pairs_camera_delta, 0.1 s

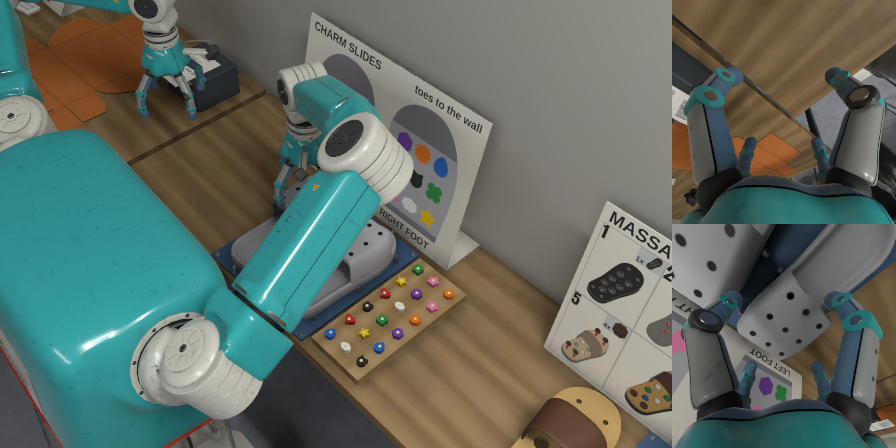R -49 -67 1394, 1 69 73, -66 -54 52, 109, tips 0 -61 123, 60 0 123, 0 61 123, -61 0 123. L -303 -233 1485, 0 69 73, 67 54 -51, 109, tips 0 61 123, 61 0 123, 0 -61 123, -61 0 123. Base. Camera 1075, -1 -69 -73

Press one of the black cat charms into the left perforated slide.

R: position x=+7 y=-12 z=-25 rotation rx=-0.1 ry=+0.0 rz=+0.0 grip=-1 thumb thumb_x=+0 thumb_y=+0 thumb_z=+0 index index_x=+0 index_y=+0 index_z=+0 middle middle_x=+0 middle_y=+0 middle_z=+0 ring ring_x=+0 ring_y=+0 ring_z=+0 | L: position x=+0 y=+0 z=+0 grip=-1 thumb thumb_x=+0 thumb_y=+0 thumb_z=+0 index index_x=+0 index_y=+0 index_z=+0 middle middle_x=+0 middle_y=+0 middle_z=+0 ring ring_x=+0 ring_y=+0 ring_z=+0 | base forward=+0 left=+0 turn_left=+0.0
